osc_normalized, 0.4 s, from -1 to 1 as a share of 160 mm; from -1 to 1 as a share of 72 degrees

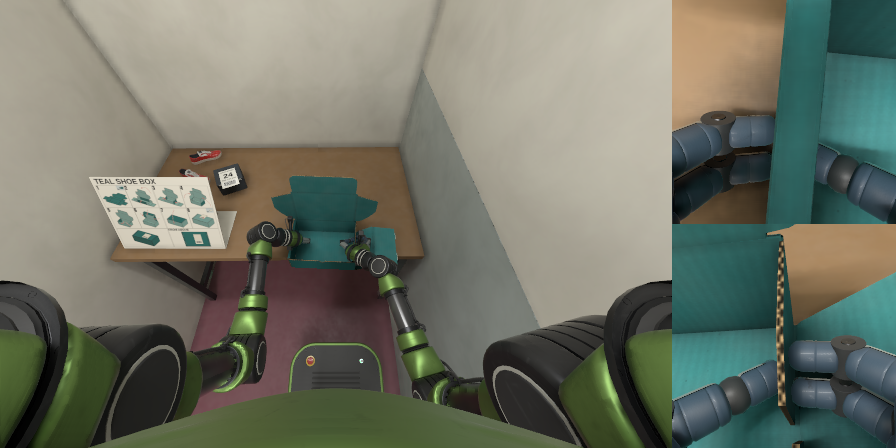R 556 -74 44, 81 3 -59, 1 -100 -4, 0, tips 0 -7 130, 12 10 130, -12 10 130. L 561 167 14, 41 0 -91, -4 -100 -2, 7, tips 0 12 129, 12 -11 132, -12 -12 131. Base. Head 0 57. Camera 102 1 857, 54 0 -84, 0 -100 0

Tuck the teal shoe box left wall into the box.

[0.000, 0.000, 0.000, 0.000, 0.000, 0.000, 0.66, 0.000, -0.076, 0.002, 0.000, 0.059, 0.002, 0.000, 0.057, 0.001, 0.000, 0.000, 0.000, 0.000, 0.000, 0.000, 0.65, 0.000, 0.045, 0.004, 0.000, -0.050, -0.001, 0.000, -0.050, -0.001, 0.000, 0.000, 0.000, 0.000, 0.000]
